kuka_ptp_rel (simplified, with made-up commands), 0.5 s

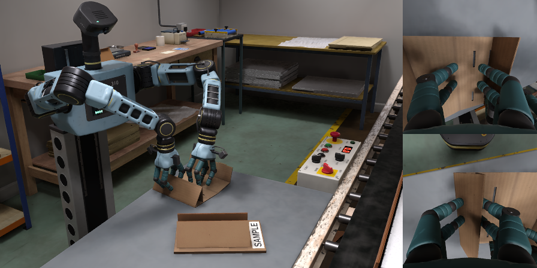R joints 116 10 -131 93 -59 52 152, 461 -24 32, 0 7 -100, -1 100 7, 21, tips 19 -17 129, 19 20 131, -19 19 130, -19 -17 128. L joints 98 26 -113 81 -67 58 -43, 529 50 38, 1 -31 -95, 1 -95 31, 34, tips 18 22 131, 19 -28 132, -19 -33 133, -19 22 131. Torso joints 594. Base. Camera 1392 -912 708, -62 70 -36, 75 66 -2

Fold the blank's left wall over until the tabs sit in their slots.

R: PTP_REL {A1 -0.04, A2 -0.02, A3 -0.04, A4 0.01, A5 -0.05, A6 -0.07, A7 0.04}
R: GRIP(5.7)
L: PTP_REL {A1 2.78, A2 15.39, A3 3.66, A4 4.64, A5 5.38, A6 5.66, A7 -10.80}
L: GRIP(27.3)
L: SET_index({index_x 0.0, index_y 7.1, index_z -1.1})
L: SET_middle({middle_x 0.0, middle_y 12.9, middle_z -2.1})
